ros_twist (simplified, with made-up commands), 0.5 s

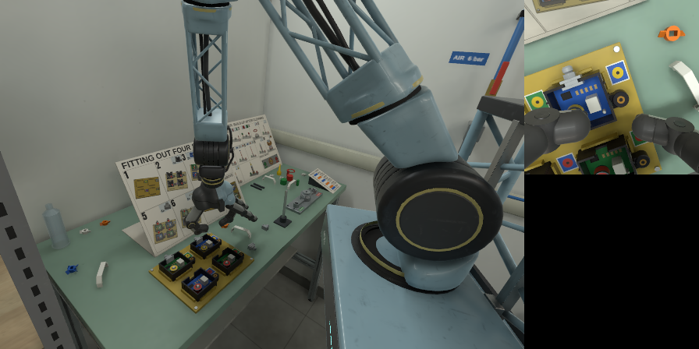R 472 -258 81, 4 -16 -99, -75 -66 7, 34, tips 0 -30 158, 30 125 157, 0 27 160, -30 125 157. Base. Camera 250 362 584, 12 -89 -43, -98 -17 8

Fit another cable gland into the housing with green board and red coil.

twist: {linear: {x: -0.161, y: -0.033, z: 0.000}, angular: {x: 0.15, y: 0.15, z: -1.34}}
gripper: {position: 0.034}
thumb: {thumb_x: 0.000, thumb_y: 0.000, thumb_z: 0.000}
index: {index_x: 0.000, index_y: 0.000, index_z: 0.000}
middle: {middle_x: 0.000, middle_y: 0.000, middle_z: 0.000}
ring: {ring_x: 0.000, ring_y: 0.000, ring_z: 0.000}
cmd_vel: {linear: {x: 0.000, y: 0.000}, angular: {z: 0.000}}
